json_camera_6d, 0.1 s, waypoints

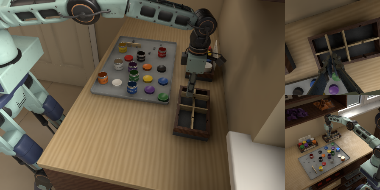R 187 -15 840, 1 73 68, -22 66 -72, 5. Base. Camera 637, 3 -73 -69
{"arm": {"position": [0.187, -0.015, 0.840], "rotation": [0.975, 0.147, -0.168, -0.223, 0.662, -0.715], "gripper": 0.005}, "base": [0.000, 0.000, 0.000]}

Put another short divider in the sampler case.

{"arm": {"position": [0.187, -0.009, 0.847], "rotation": [0.975, 0.140, -0.174, -0.223, 0.665, -0.713], "gripper": 0.000}, "base": [0.000, 0.000, 0.000]}
